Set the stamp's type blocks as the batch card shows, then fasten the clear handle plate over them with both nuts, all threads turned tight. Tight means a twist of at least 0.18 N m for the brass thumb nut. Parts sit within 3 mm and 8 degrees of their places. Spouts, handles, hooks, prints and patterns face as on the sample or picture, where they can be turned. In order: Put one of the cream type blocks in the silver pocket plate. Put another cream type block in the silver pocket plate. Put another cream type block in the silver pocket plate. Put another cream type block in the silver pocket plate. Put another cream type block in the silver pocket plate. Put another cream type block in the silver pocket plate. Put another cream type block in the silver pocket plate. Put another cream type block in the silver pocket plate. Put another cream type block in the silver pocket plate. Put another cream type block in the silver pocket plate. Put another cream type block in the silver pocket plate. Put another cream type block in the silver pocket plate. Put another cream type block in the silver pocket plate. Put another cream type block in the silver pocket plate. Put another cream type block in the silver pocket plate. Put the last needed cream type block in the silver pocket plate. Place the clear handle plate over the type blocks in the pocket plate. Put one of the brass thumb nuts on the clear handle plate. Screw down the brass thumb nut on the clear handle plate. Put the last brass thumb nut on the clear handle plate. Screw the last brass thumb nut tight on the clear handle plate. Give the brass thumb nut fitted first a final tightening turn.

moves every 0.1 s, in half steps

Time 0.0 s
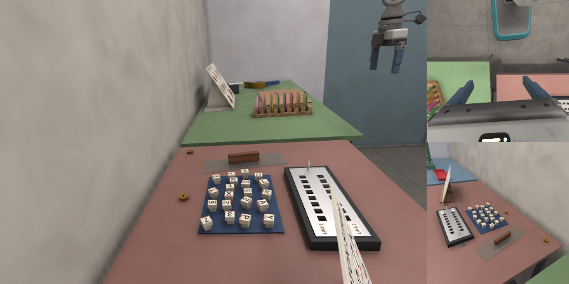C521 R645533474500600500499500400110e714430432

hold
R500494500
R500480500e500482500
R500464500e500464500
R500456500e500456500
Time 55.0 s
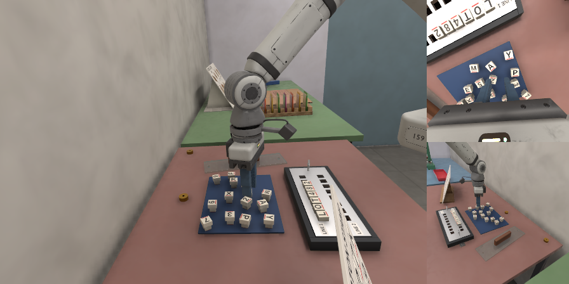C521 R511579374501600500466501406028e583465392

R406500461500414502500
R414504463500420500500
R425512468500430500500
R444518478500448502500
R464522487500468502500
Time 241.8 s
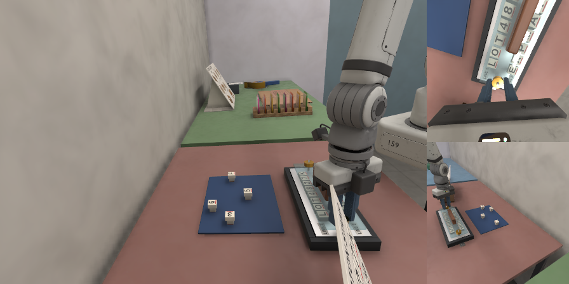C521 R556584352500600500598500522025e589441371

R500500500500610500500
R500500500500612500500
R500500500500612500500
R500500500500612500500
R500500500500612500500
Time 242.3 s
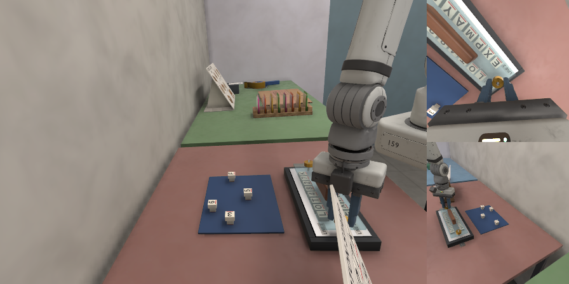C521 R556584352500600500569500427025e589441371

R500500500500612500500
R500500500500612500500
R500500500500612500500
R500500500500612500500
R500500500500612500500
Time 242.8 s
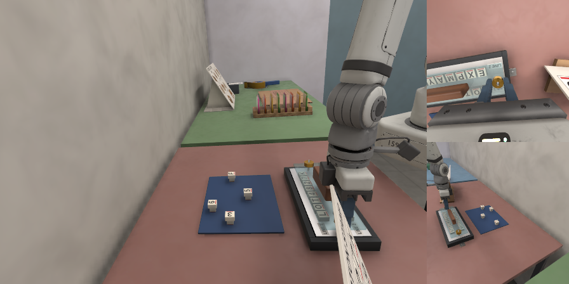C521 R556584352500600500473500404025e589441371

R500500500500612500500
R500500500500608500500
R500500500500586500500
R502500500500556500500
R502500500500528500500
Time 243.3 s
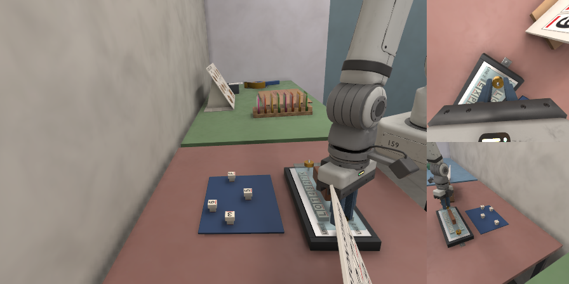C521 R556584351500600500415500447024e589441371

hold
hold
R501500502500516500500
R500500502500536500500
R501500502500556500500
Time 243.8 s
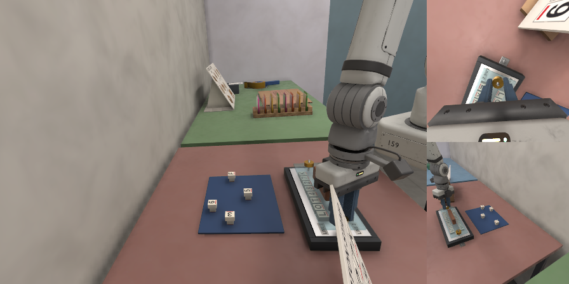C521 R556584351500600500407500463024e589441371

R502500500500574500500
R502500500500582500500
R502500500500584500500
R501500502500584500500
R501500502500580500500
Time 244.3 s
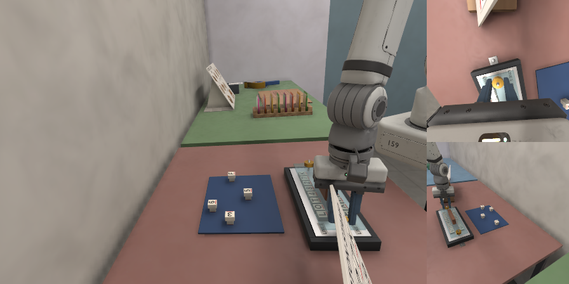C521 R556584352499600500406499534025e589441371

R502498500499566498500
R502498500498546500500
R502500500500526500500
hold
hold
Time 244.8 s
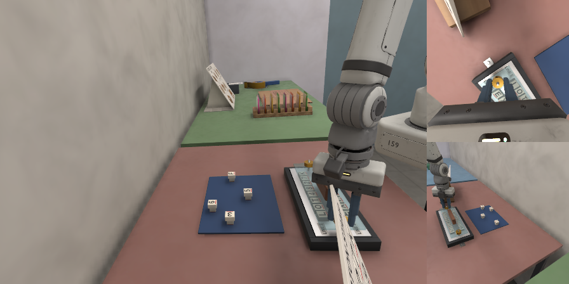C521 R556584352500600500419500559025e589441371

R502500500500504500514
hold
hold
hold
R500498500
